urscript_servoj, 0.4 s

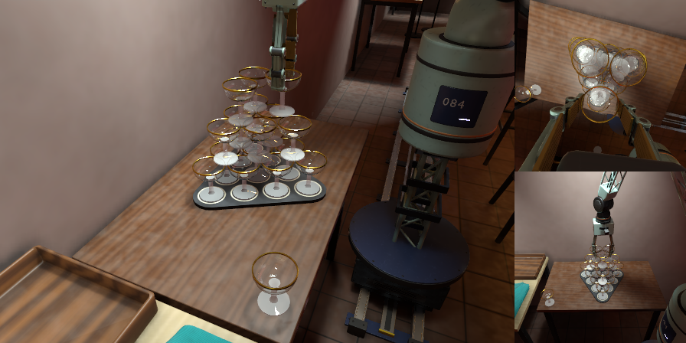R joints 47 31 124 0 25 38, 447 -446 342, 0 0 -100, -100 -9 0, 87. Torso joints 244. Base. Camera 1268 -163 647, -75 -33 -57, -40 92 0
servoj([0.8192, 0.5367, 2.1662, 0.0027, 0.4416, 0.6637])
rq_move(130)
set_torso([0.244])
set_base([0.000, 0.000, 0.0000])

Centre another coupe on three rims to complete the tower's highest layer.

servoj([0.8368, 0.5759, 2.1510, 0.0009, 0.4153, 0.6472])
rq_move(144)
set_base([0.000, 0.000, 0.0001])
